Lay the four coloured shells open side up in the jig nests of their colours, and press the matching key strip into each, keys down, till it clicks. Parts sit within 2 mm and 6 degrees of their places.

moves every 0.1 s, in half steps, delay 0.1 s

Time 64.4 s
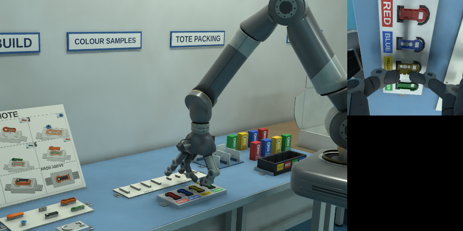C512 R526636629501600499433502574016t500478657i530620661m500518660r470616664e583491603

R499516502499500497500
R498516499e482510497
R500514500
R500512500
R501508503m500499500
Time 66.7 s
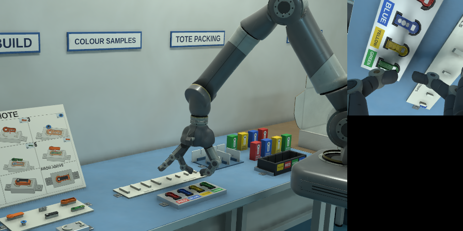C512 R524633644499600500407499538025t500475657i530619662m500523660r470623658e584492610

R492500571500440506500
R494502572500438506500i500507494
R494504572500438506500
R494508572498440508500i500508493
R492510571498440508500i500503497
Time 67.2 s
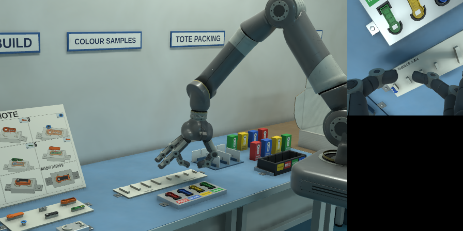C512 R522634666493600497404493473025t500474658i530623659m500523660r470624657e587497630

R495512563498446506500
R495514551499456504500
R496518532499472502500
R499518516499486502500
R500510506499494502500
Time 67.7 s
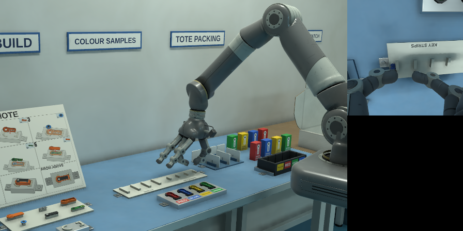C512 R521638680491599492423488438025t500474658i530625657m500523660r470625657e587504642

R501504503
hold
hold
R501498498502500501500
R501500498
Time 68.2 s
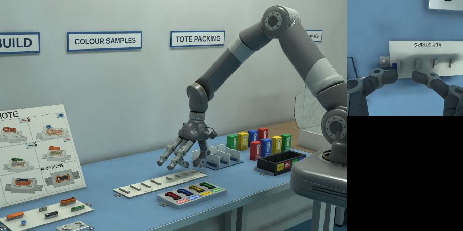C512 R521639680491599492424488436025t500474658i530625657m500523660r470625657e587504643

R499512497502500501500
R500524500
R499522502
R499512502
R500506500
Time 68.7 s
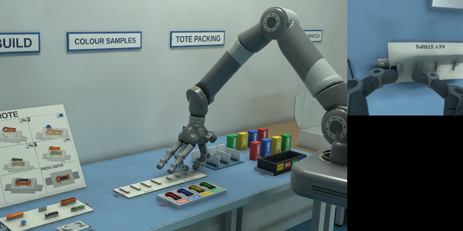C512 R521643680491599493424488436025t500475658i530625657m500523660r470625657e586506644

R503506499
hold
R504504499
R506504500
R506504500
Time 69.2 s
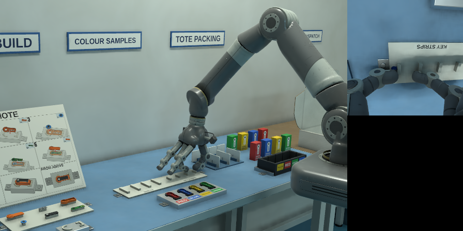C512 R521643680491599493424488436024t500476657i530625657m500523660r470625657e586506644

R506504502
R506502502
R504500499t500498502
R503496499
R500488500t500498502
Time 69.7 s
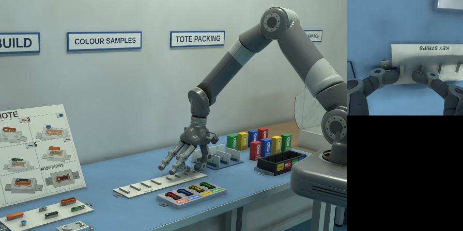C512 R523643680491599493424488436024t500476658i530625657m500523660r470625657e587505644

R502482501501500498500
R508480507506500494500t500500499
R515482513509500490500
R519490514510500488500
R516496516509500490500
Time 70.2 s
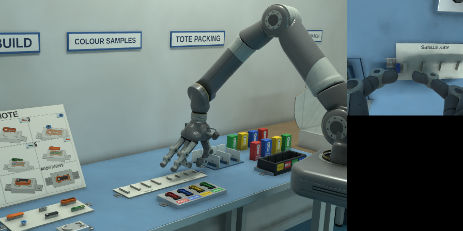C512 R525639682496600498423495436025t500475658i530625657m500523660r470625657e586503640

R508500509504500493500
hold
hold
hold
hold
hold
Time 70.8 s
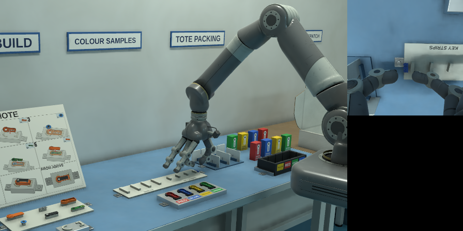C512 R527639684500600500423500436025t500475658i530625657m500523660r470625657e585503639

hold
R500486500500502500500
R500474500500504500500
R500470500502516501500
R501476498500528500500
R498482499500542500500
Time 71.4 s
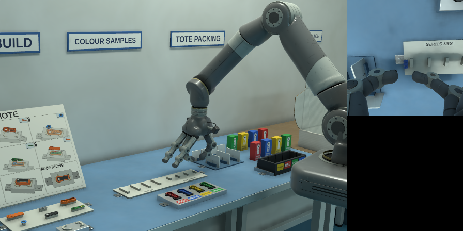C512 R527633684500600501418500443025t500475658i530625657m500523660r470625657e586501637

R499488502500554500500
R500494500498560499500
R500498500500562500500
R500502500500562500500
R501502498500560500500e481504481
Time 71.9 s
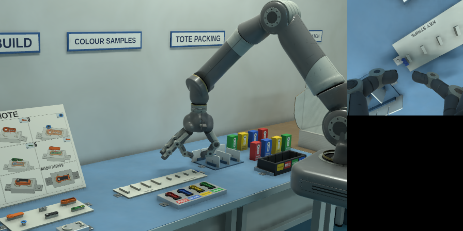C512 R527631684500600501400500500025t500475658i530625657m500523660r470625657e583500632

R500504500500560500500
R498508499500560500500
R500510500500560500500
R498514499500560500500
R500518500500552500500
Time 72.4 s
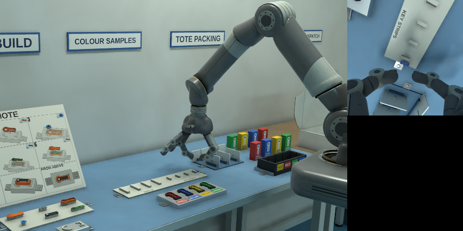C512 R527633684501600500414500551025t500475658i530625657m500523660r470625657e579501628

R500522500500540500500
R500524500500524500500
R500522500500510500500
R502514501
hold
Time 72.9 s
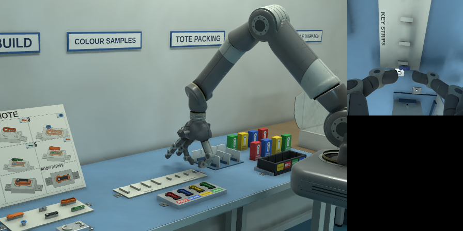C512 R527639684501600500431501572025t500475658i530625657m500523660r470625657e575504628

R500500500
hold
R500502500
R502508501499500502500
R502516501
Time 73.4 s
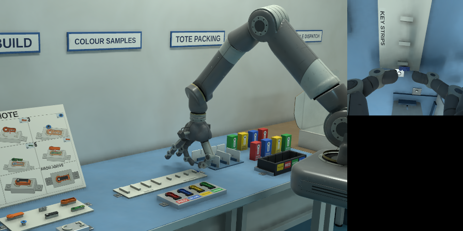C512 R527640684500600500430500572025t500475658i530625657m500523660r470625657e574505629

R502520501
R500518500
R498512499
R498508499
R500504500
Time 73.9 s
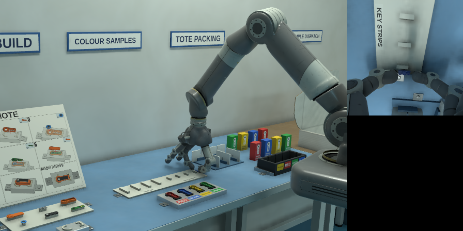C512 R527644684500600500431500572025t500475658i530625657m500523660r470625657e573507630

hold
Rt500504500m500496500
Rt500505500m500495500
Rm500495500
Rt500504500m500495500
Rt500499500m500498499
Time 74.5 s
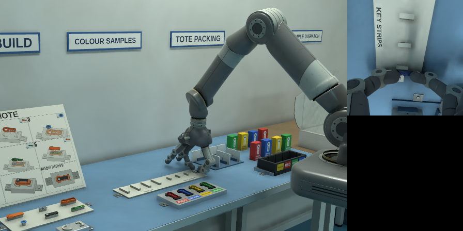C512 R527644684500600500431500572017t500478658i530625657m500519660r470625657e573507630

Ri500496503r500496503
Rt500499499i500494505r500494505
Rt500501499i500494505m500498499
Ri500495504m500498500r500496504
Rr500496503
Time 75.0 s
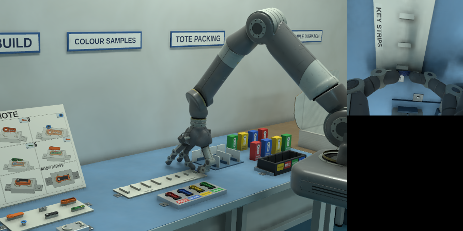C512 R527644684500600500431500572017t500478658i530620661m500518660r470620661e573507630

Ri500497502
R500498500
R501486498
R500472494
R496462474500502500500
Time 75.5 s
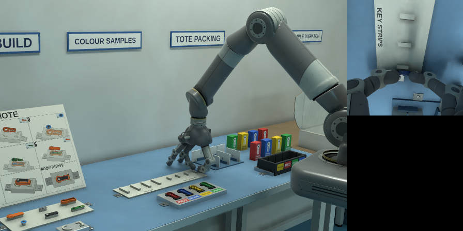C512 R527643684500600500431500572016t500478658i530616664m500517660r470616664e574506630

R491462449
R487472422499502497500
R484482405
R483490400497500497500
R484496398497502497500
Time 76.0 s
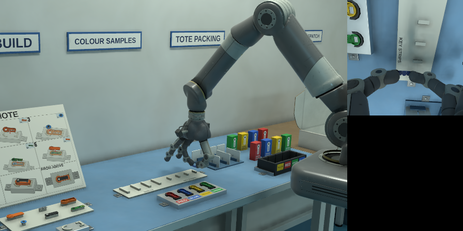C512 R523635665501600499432501573016t500478658i530615664m500517660r470616664e577498616

R484500398497502497500
R482500398497502497500
R482500398497502497500
R483504400497500497500
R486504412496500499500
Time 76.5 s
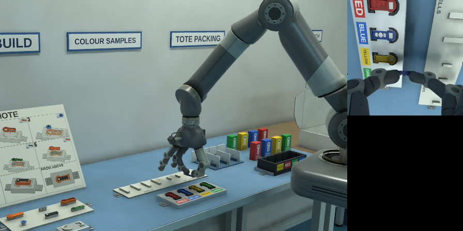C512 R519634639503600497433504574016t500478658i530615664m500517660r470616664e577495606

R488506425496502499500
R491508447
R494510467
R497506484498500499500
R499502496
